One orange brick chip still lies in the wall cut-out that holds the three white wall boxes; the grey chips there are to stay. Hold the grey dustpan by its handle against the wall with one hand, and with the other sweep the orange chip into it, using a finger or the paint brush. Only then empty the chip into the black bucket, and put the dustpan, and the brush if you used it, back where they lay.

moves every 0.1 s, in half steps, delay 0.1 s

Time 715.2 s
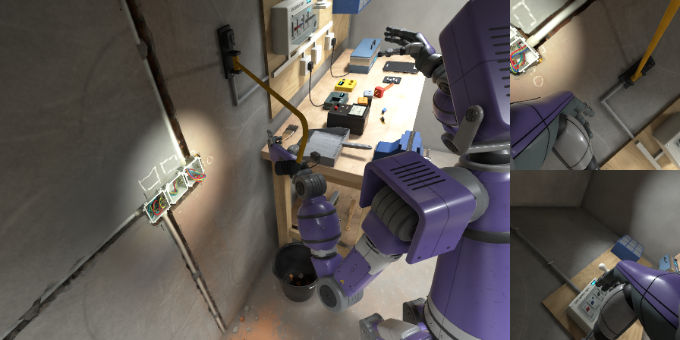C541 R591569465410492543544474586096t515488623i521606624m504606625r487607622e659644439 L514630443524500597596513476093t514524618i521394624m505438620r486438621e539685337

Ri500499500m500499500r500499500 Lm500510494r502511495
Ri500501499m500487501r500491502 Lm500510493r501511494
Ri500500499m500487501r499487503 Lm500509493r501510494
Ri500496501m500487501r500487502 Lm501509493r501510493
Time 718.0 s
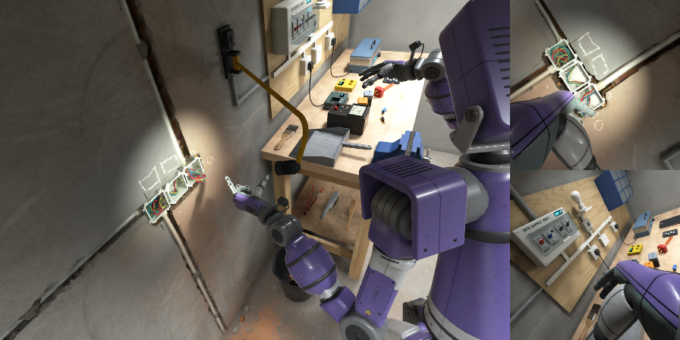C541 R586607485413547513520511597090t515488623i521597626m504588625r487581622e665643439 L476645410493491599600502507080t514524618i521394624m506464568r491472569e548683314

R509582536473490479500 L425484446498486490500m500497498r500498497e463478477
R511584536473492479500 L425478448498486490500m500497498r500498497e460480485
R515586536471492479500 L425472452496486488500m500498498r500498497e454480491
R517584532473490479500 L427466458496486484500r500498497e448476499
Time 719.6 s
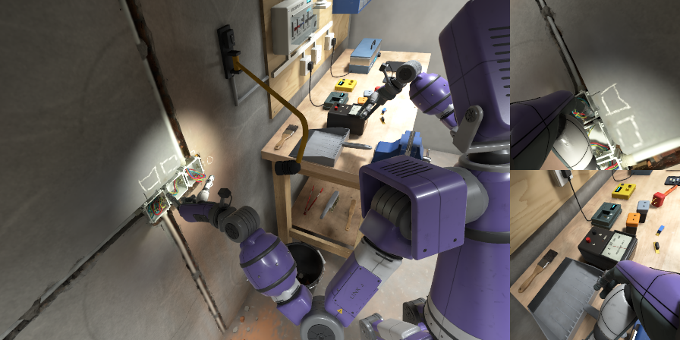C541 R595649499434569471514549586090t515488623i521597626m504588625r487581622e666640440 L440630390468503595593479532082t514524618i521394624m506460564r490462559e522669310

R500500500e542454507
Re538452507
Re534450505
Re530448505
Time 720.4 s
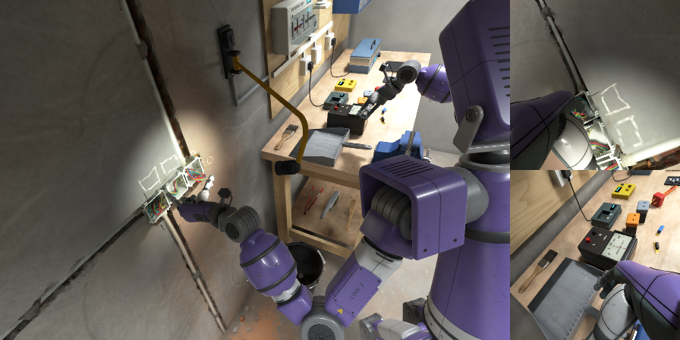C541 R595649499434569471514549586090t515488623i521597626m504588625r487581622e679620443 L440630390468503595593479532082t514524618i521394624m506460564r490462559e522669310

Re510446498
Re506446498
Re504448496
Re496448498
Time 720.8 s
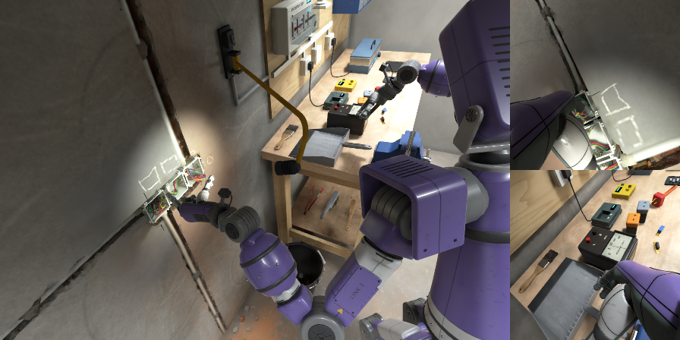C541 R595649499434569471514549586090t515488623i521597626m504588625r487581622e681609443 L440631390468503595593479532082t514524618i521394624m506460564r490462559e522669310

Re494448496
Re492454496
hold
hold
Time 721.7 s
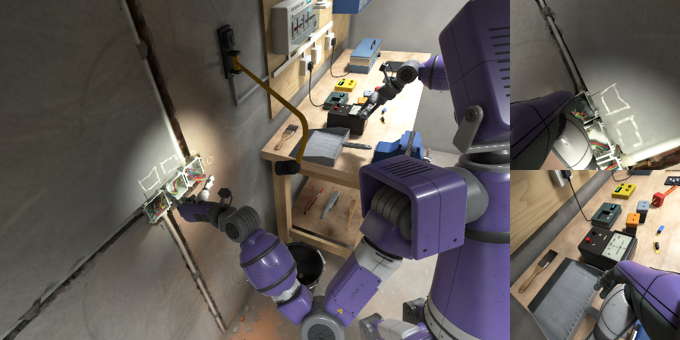C541 R595649499434569471514549586090t515488623i521597626m504588625r487581622e680598442 L440630390468503595593480532082t514524618i521394624m506460564r490462559e522669310

R502556502e512618516 L500550502e512578556
R502556502e508618512 L500552500e513578552
R500550498e504608510 L500550500e511570546
R500544500e500598508 L500548500e509562538
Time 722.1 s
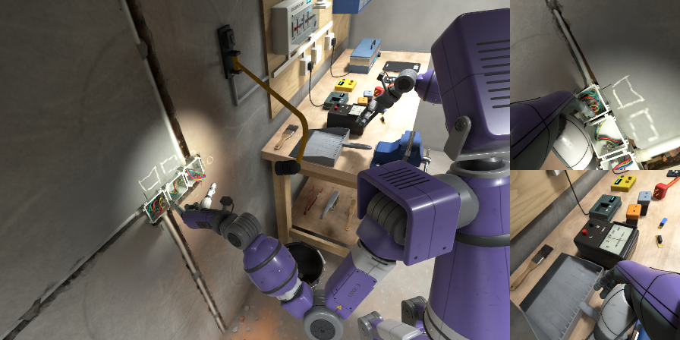C541 R595660499434569470514550585090t515488623i521597626m504588625r487581622e682619444 L440640390469505595592479532082t514524618i521394624m506460564r490462559e525683321

R500536500e496584506 L500540500e505554532
R500536500500500500500e494582506 L500538500e503552530
R498530500e490582506 L500532498e501550532
R498524500502500500500e486582506 L500526498e495548534
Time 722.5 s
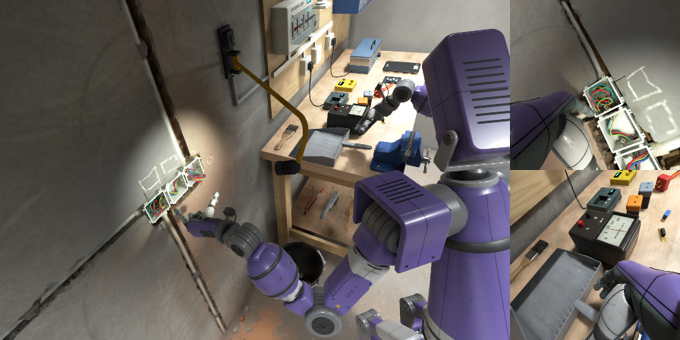C541 R595668499434569471515550585090t515488623i521597626m504588625r487581622e682638446 L440649390469504595593479532082t514524618i521394624m506460564r490462559e526695328

R500508500e486560504 L500510500502500500500e495530530
R500498500e490528500 Le498512518
hold
hold
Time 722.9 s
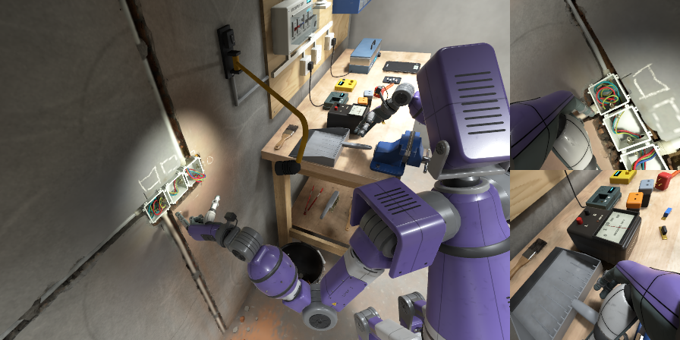C541 R595670499434570472515549586090t515488623i521597626m504588625r487581622e679650446 L440652390468503595593479532082t514524618i521394624m506460564r490462559e525702334

hold
hold
Re510480500
Re520458501
Re520450501
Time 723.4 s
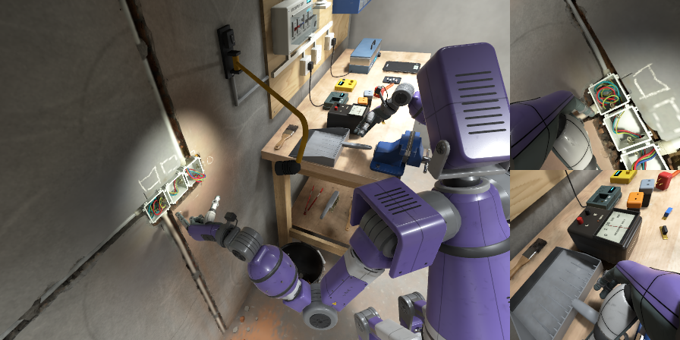C541 R595671499434570471515549586090t515488623i521597626m504588625r487581622e680649446 L440652390468503595592479532082t514524618i521394624m506460564r490462559e525702334

Re516452500
Re512450500
R500500500e508450500
Re506448498
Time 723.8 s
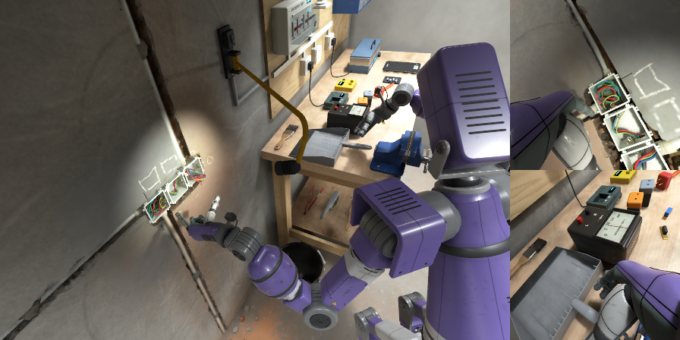C541 R595671499434570471515549586090t515488623i521597626m504588625r487581622e683638446 L440652390468504595592479532082t514524618i521394624m506460564r490462559e525702334

Re506452496
R500500500e502450496
Re500452496
Re496458496 Le502500500
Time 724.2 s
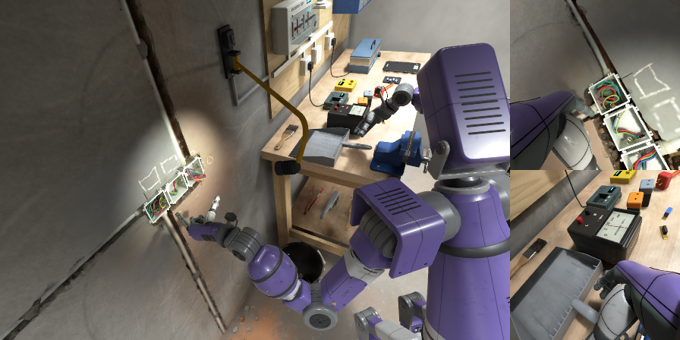C541 R595671499434570471515549586090t515488623i521597626m504588625r487581622e684628446 L440652390468504595592479532082t514524618i521394624m506460564r490462559e525702334

hold
hold
hold
R496524496492500504500
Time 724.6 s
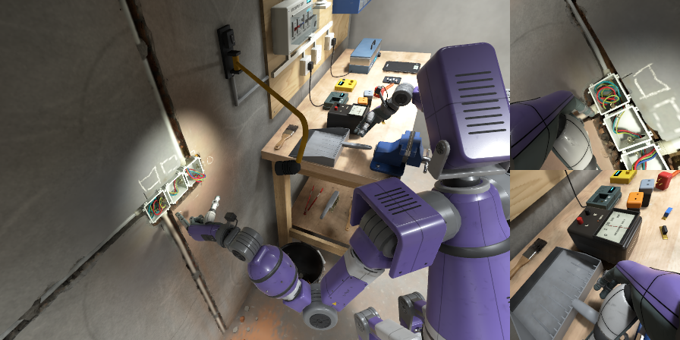C541 R595671499434570472515549586090t515488623i521597626m504588625r487581622e684623445 L440652390468504595592479532082t514524618i521394624m506460564r490462559e525702334

R492548490484498510500
R488562488480498511500
R490556488480498511500e492534506
R490544486480500511500
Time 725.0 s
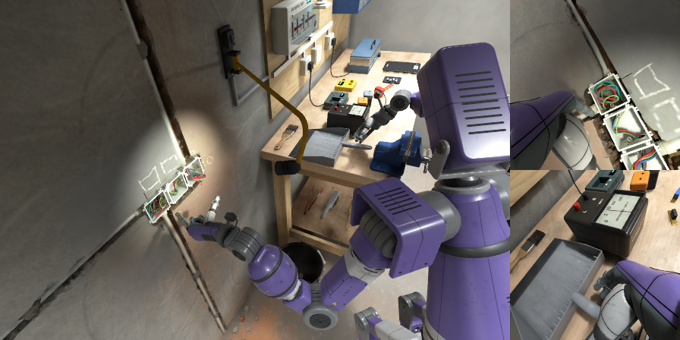C541 R593678498431563465511557581090t515488623i521597626m504588625r487581622e683628446 L440652390468504595592479532082t514524618i521394624m506460564r490462559e525702334

R490526486480500511500
R492514486482500512500
R492504484482500510500
R492502486484500510500
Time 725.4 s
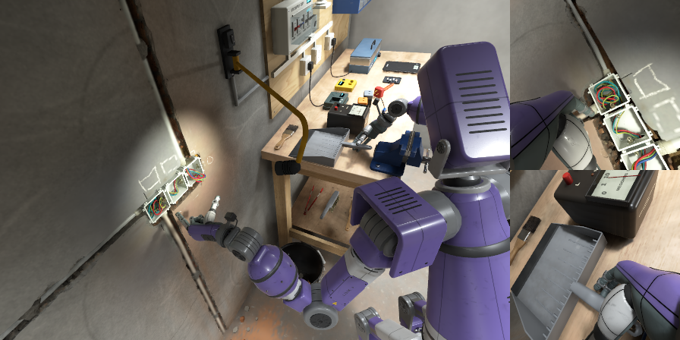C541 R591685494426551456505569572090t515488623i521597626m504588625r487581622e682634447 L440652390468504595592479532082t514524618i521394624m506460564r490462559e526701334

R490502484484500510500
R492502486484500510500
R492502486482500510500
R492502486484500508500
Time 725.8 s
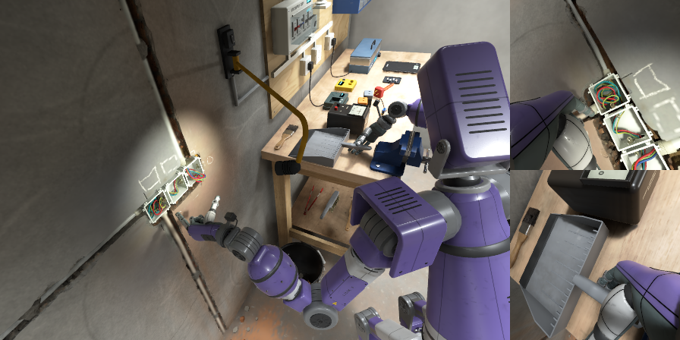C541 R589684491423540451500578563090t515488623i521597626m504588625r487581622e682637447 L440652390468504595592479532082t514524618i521394624m506460564r490462559e526701334

R492502486486500508500
R496500492492500506500
hold
R500500500
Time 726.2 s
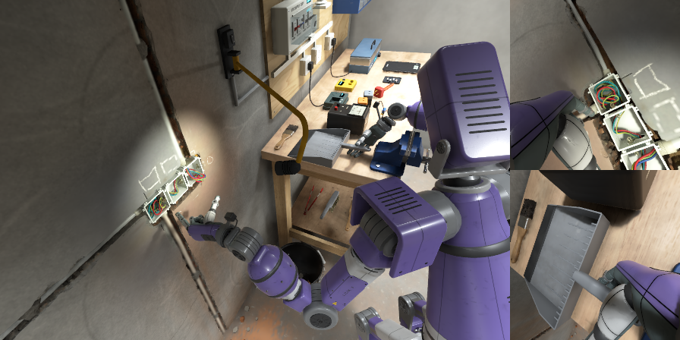C541 R588684488421531447496583555090t515488623i521597625m504588625r487581622e681640447 L440652390468504595592479532082t514524618i521394624m506460564r490462559e526701334

hold
Ri500496500m500492500r500493500
Ri500487501m499492501r498493502
Ri502487501m499493502r498492501
Ri503487500m499493501r499491500
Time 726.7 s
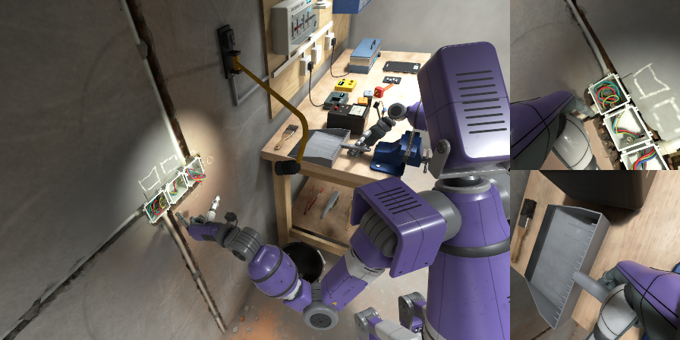C541 R588684488421531447496583555083t515488623i521589626m503581626r486575623e681640447 L440652390468504595592479532082t514524618i521394624m506460564r490462559e526701334

Ri503487500m500492500r501490498
Ri502487499m500491500r501490498
Ri502487498m500491499r501491498
Ri501487498m501491499r501492499
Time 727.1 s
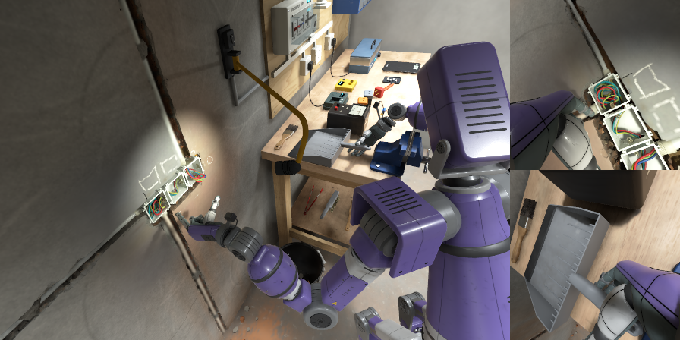C541 R588684488421531447496583555070t515488623i525574626m503571627r486563621e681640447 L440652390468504595592479532082t514524618i521394624m506460564r490462559e526701334

Ri500487497m501491498r501492498
Ri498488496m501491498r501492498
Ri496488496m500491498r501494498
Ri496489495m500491498
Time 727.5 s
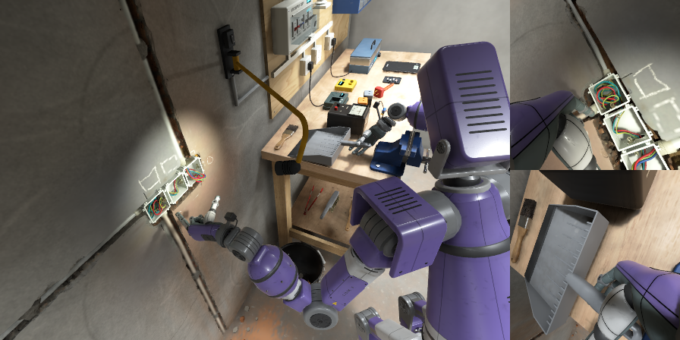C541 R588684488421531447496583555057t515488623i524560622m504559624r488552619e681640447 L440652390468504595592479532082t514524618i521394624m506460564r490462559e526701334

Ri497489495m500492498
Ri498489494
Ri499489494m501492495r501492495
Ri499490493m501489493r501489493
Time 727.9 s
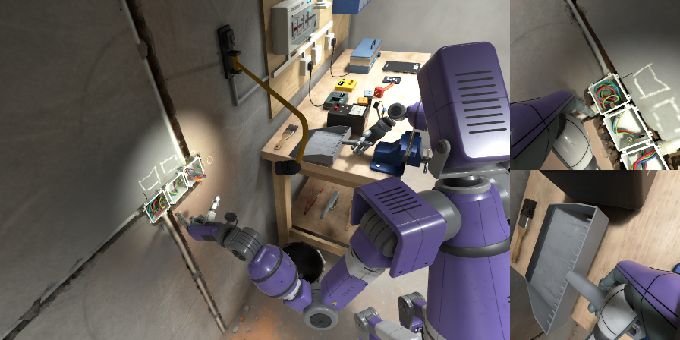C541 R588684488421531447496583555046t515488623i520547616m504550622r488550618e681640447 L440652390468504595592479532082t514524618i521394624m506460564r490462559e526701334

Ri499490493m501489493r501490493
Ri498491492m500490492r502491492
Ri499492493m500491491r501491492
Rm500491491r501491492
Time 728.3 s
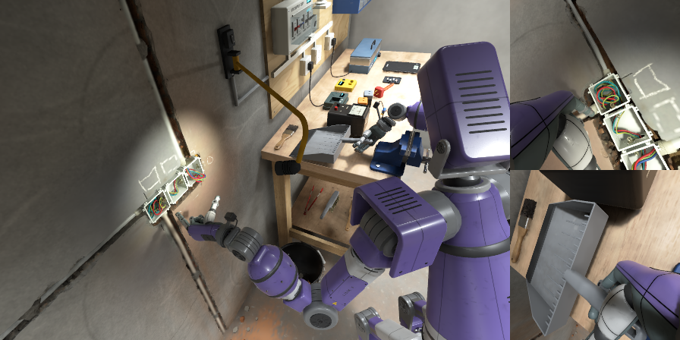C541 R588684488421531447496583555033t515488623i519535607m505536612r490536608e681640447 L440652390468504595592479532082t514524618i521394624m506460564r490462559e526701334

Rm500492491r501492491
Ri500499499m500494492r501493491
Rm500497494r501493491
Rm500499495r501496492
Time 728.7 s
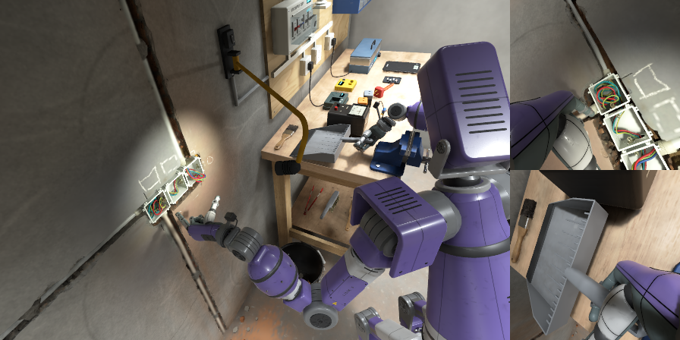C541 R588684488421531447496583555026t515488623i519532604m505526600r491526596e681640447 L440652390468504595592479532082t514524618i521394624m506460564r490462559e526701334

Rm500500496r501498494
Rm500500496r500500496
Rm500500496r500500496
Rm500500496r500500496
Rm500500496r500500496
Rm500500496r500500496
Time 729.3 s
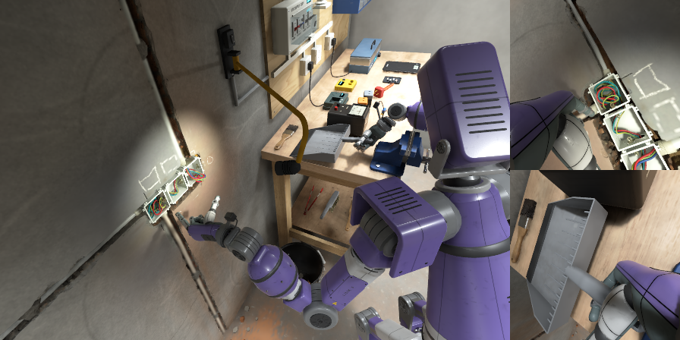C541 R588684488421531447496583555026t515488623i519532604m505526592r492523585e681640447 L440652390468504595592479532082t514524618i521394624m506460564r490462559e526701334

Rm500500496r500501496
Rm500501496r500501496
Rm500501496r500501496
Rm500501496r500501496
Rm500501496r500501496 E506499
Rm500501496r500501496 E525494
Rm500501496r500501496 E555487
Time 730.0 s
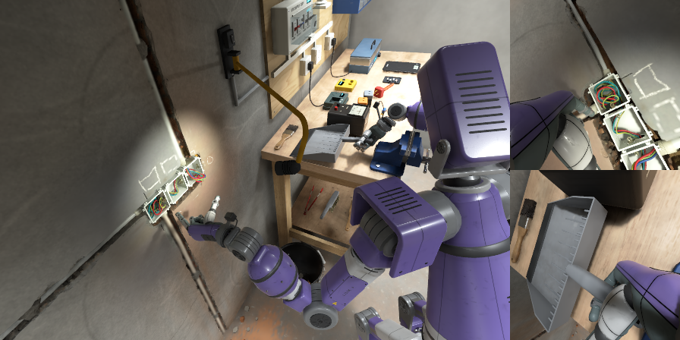C541 R588684488421531447496583555027t515488623i519532604m505527583r492525577e681640447 L440652390468504595592479532082t514524618i521394624m506460564r490462559e526701334

Rm500501496r500501497 E589478
Rm500502496r500502497 E620471
Rm500502497r500502497 E640466
Rm500502497r500502497 E649464
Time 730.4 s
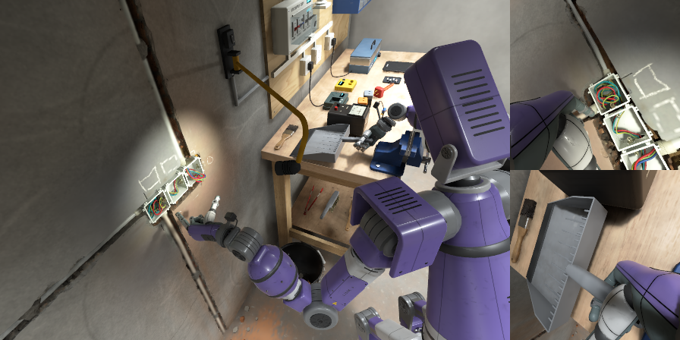C541 R588684488421531447496583555028t515488623i519532604m505529578r492526572e681640447 L440652390468504595592479532082t514524618i521394624m506460564r490462559e526701334

Rm500502497r499502497 E646465
Rm500502497r499502497 E631469
Rm500502497r500502497 E606475
Rm500502497r500502497 E571483
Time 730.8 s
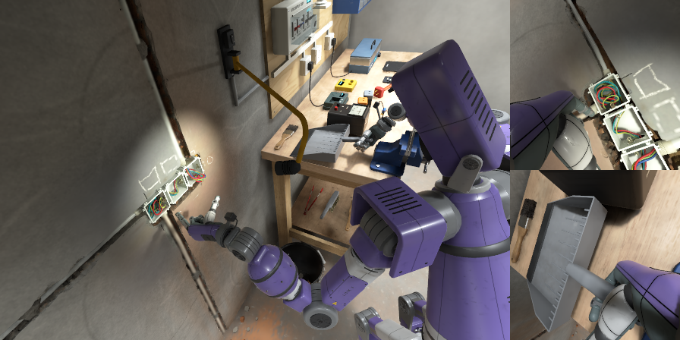C541 R588684488421531447496583555029t515488623i519532604m505532574r491529568e681640447 L440652390468504595592479532082t514524618i521394624m506460564r490462559e526701334

Rm501502496r500502497
Rm501502496r500502497
Rm501502496r500502497
Rm500502497r499503498
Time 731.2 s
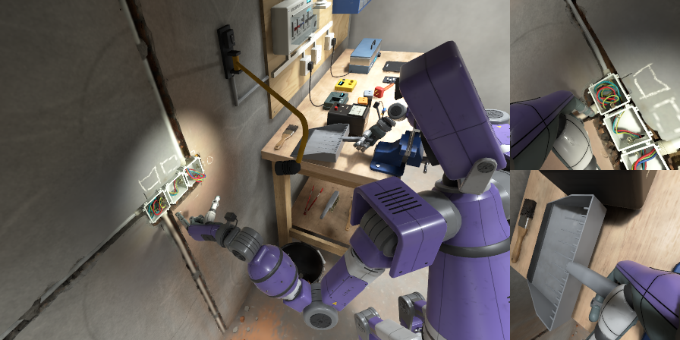C541 R588684488421531447496583555031t515488623i519532604m506534569r491532564e681640447 L440652390468504595592479532082t514524618i521394624m506460564r490462559e526701334

Rm499503497r499503498
Rm499503498r499503498
Rm499503499r500503498
R499486498501498504500m499503499r500502498
R499466496507498512500m500503498
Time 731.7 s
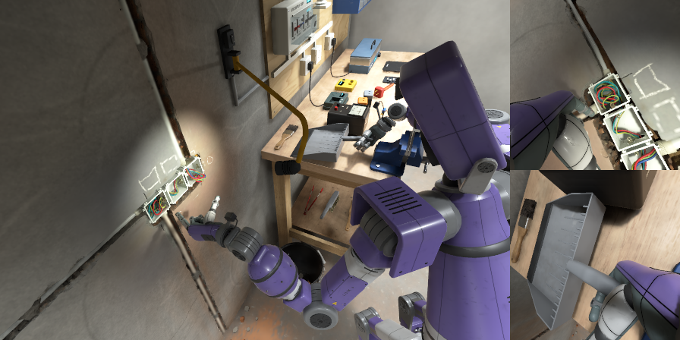C541 R588684488421531447496583555033t515488623i519532604m505539566r490537560e681640447 L440652390468504595592479532082t514524618i521394624m506460564r490462559e526701334

R493446481510502515500
R483434462510504513500m501502497e538474487
R467442438506504510500t498500500m501502496e527470492
R452472418505502507500t496501500m502501496e519476493
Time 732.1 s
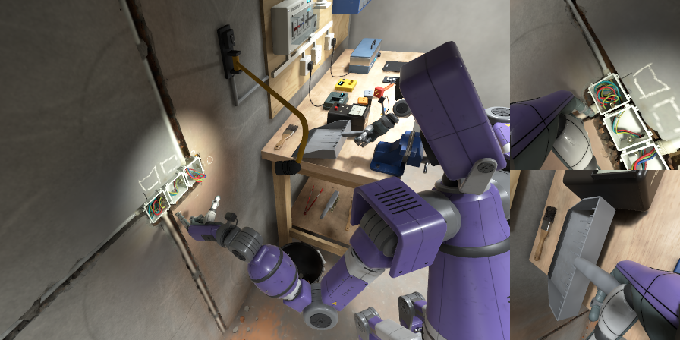C541 R585673483418526450489579560035t516487623i519533605m505541564r490537559e687638445 L440652390468504595592479532082t514524618i521394624m506460564r490462559e526702334

R442496409505498507500e502484499
R437508406504496505500t494502500m499497502
R434512410504492505500t494503500
R432514411506490504500t494503500m498497502
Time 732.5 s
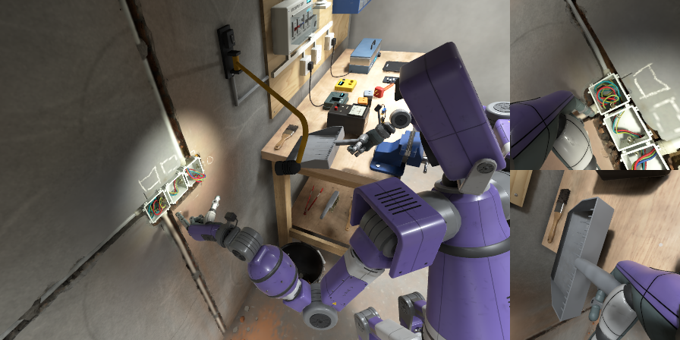C541 R573672464417525449486578561034t510488623i519533605m506540564r490537559e687633445 L440652390468504595592479532082t514524618i521394624m506460564r490462559e525702334

R433514417506490504500t495504500m499499501
R430514416506488504500t494503499m500501499e440486517
R426514415506486504500t496502500e429486517
R426512417506484504500e426488514
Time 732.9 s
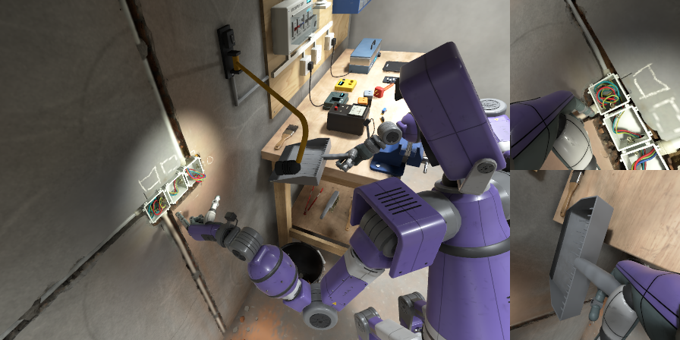C541 R558675446421525443479576562030t504491622i519533605m505539565r490537559e677631449 L440652390468504595592479532082t514524618i521394624m506460564r490462559e525702334

R428512421504484505500e420496510
R428510421504484505500
R428512421506486504500
R425510420507486506500
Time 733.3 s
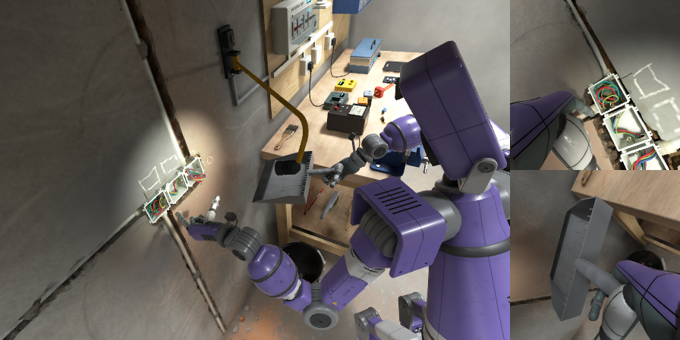C541 R543678428428525435470574560030t504491623i519533605m505540564r490537559e660630451 L440652390468504595592479532082t514524618i521394624m506460564r490462559e526701334

R425510420505488507500
R425508418504488509500e413526487
R427508419504490509500e415534482
R429508418503492512500e422548477
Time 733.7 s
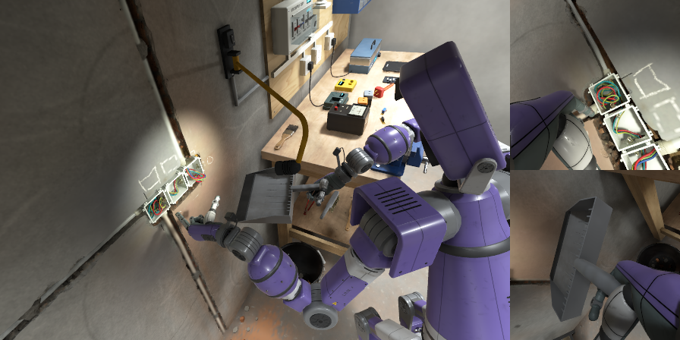C541 R527680411434523429461571559030t504491623i519533605m505540564r490537559e641634450 L440652390468504595592479532082t514524618i521394624m506460564r490462559e526702334

R432508415501496514500e433580471
R432508411500502517500e440622457
R434512410499510520500e448660434
R438512415498516522500e457672407
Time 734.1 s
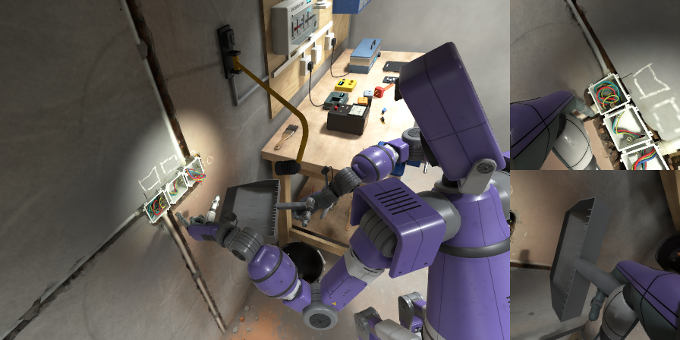C541 R512682392434518427454567558030t504491623i519533605m505540564r490537559e626650443 L440652390468504595592479532082t514524618i521394624m506460564r490462559e525702334

R444512423495524526500e462662388
R451512440494530524500
R457508467495528519500
R458508486495520515500
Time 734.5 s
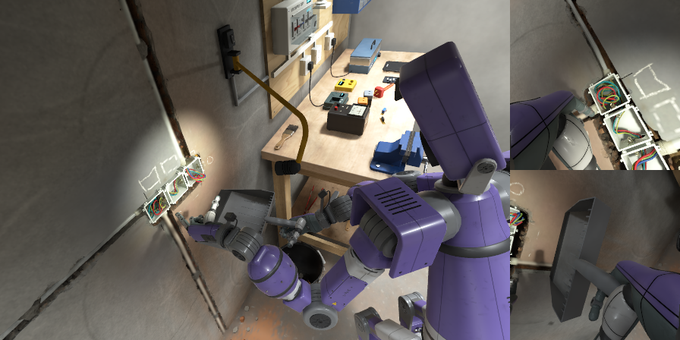C541 R500684378421504439454563563030t504491623i519533605m505540564r490537559e617679424 L440652390468504595592479532082t514524618i521394624m506460564r490462559e526702334

R468506502499512509500
hold
hold
hold
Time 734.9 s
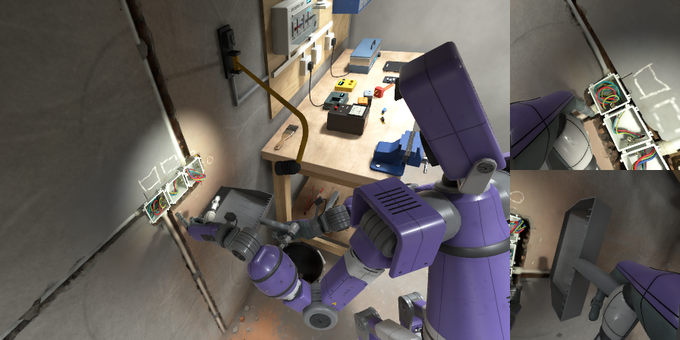C541 R495684378417499445456562565030t504491623i519533605m505540564r490537559e613685414 L440652390468504595592479532082t514524618i521394624m506460564r490462559e526702334

R500500500t497501500m501501500
Rt499512501m501501499
Rt500513501m502502499
R500498500501500504500t501509501
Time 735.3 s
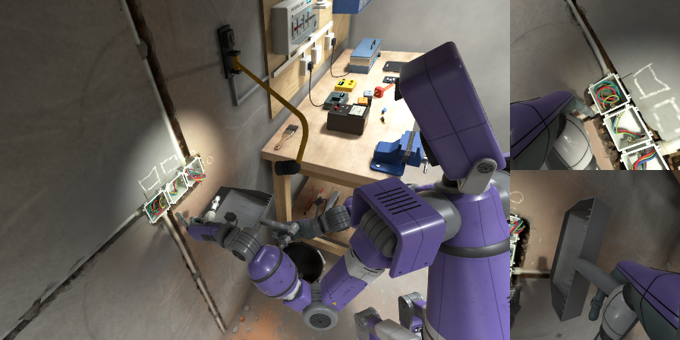C541 R495685378417499445456562565026t503496623i519533606m506540564r490537559e614685414 L440652390468504595592479532082t514524618i521394624m506460564r490462559e526702334

Rt499501500
Rt497497499m499500499
Rt496497499m498499499
Rm497499499
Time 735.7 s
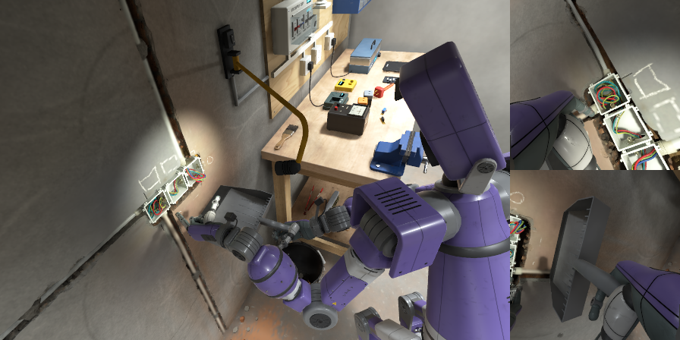C541 R495684378417499445456562565024t503498623i519533606m506541564r490537559e614686414 L440652390468504595592479532082t514524618i521394624m506460564r490462559e526702334

hold
Rm501500501
Rt499501500m503501501
hold
Rm502501500
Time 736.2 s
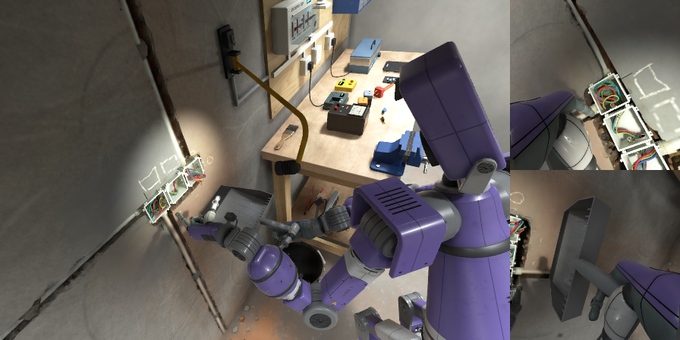C541 R495685378417499445456562565025t501497623i519533605m506541565r490537559e614686414 L440652390468504595592479532082t514524618i521394624m506460564r490462559e526702334

Rt499501500
Rm499500498 Le496492469
Le494482440
Le493474428
Le492468430
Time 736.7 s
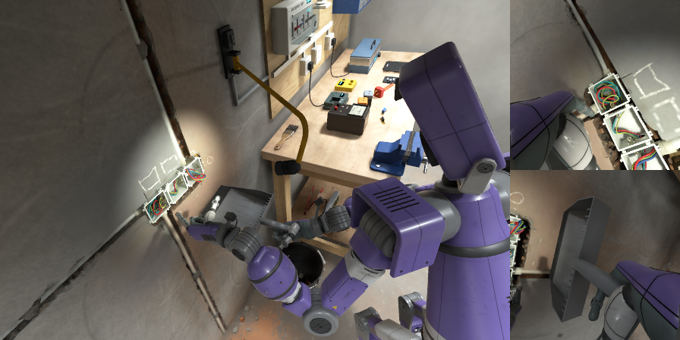C541 R495685378417499445456562565025t501497623i519533605m506540564r490537559e614686414 L440652390468504595592479532082t514524618i521394624m506460564r490462559e525700328

R502500499503500501500 Le491466433
Le492466441
hold
hold
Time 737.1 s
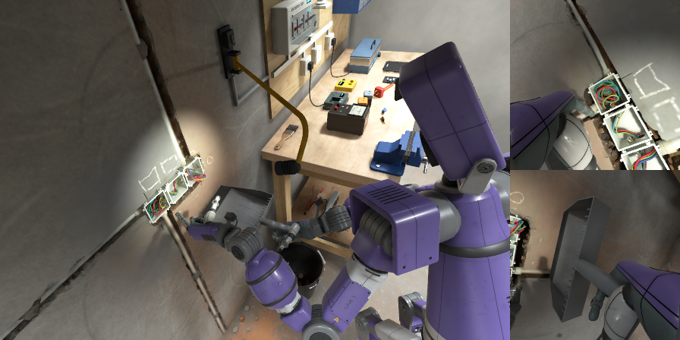C541 R495685378417499445456562565024t501497623i519533605m506540564r490537559e614686414 L440652390468504595592479532082t514524618i521394624m506460564r490462559e523693314

hold
R492498501505504507500 L497502503e497496497
R484496502507508512500 L492504507498500501500
R481496501508510514500 L490508513
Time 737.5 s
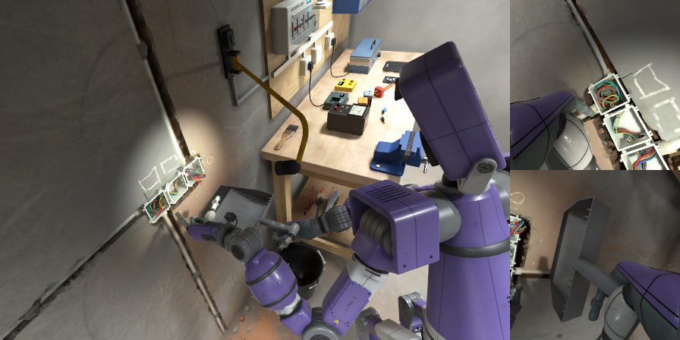C541 R494685378416499446456561566024t501497623i519533605m506540564r490537559e614686413 L440652390468503595592479532082t514524618i521394624m506460564r490462559e522692313

R481496501508512516500e491518465 L489510515497500499500
R479496502507512517500 L488508518497500499500
R479496502506512515500 L487508516
R482498503506508510500 L489508515498500501500
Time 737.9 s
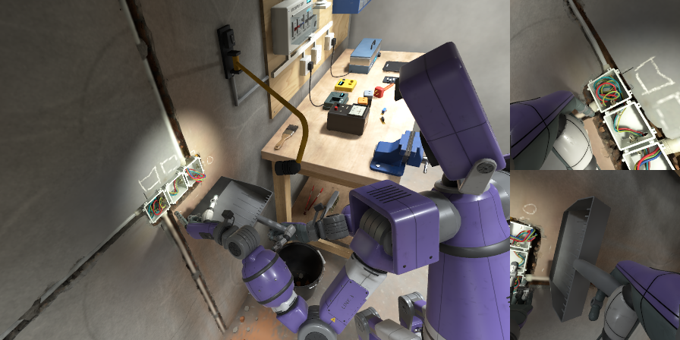C541 R490684379413492452456553572025t501497623i519533605m506540564r490537559e612690406 L437654393469505595592479532082t514524618i521394624m506460564r490462559e520691315

R485498506505506507500 L490508513
R488498507 L492506512497500499500
R489498504 L493506509
L496502506
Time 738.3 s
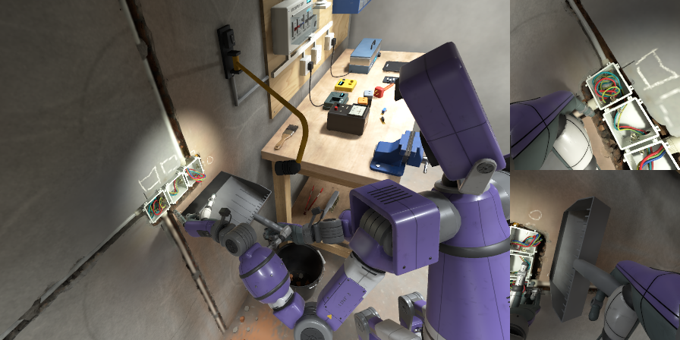C541 R486683380411489456457550575025t501497623i519533605m506540564r490537559e610691402 L435656396469506595592479532082t514524618i521394624m506460564r490462559e518691317

hold
hold
hold
L495500509
L490500517
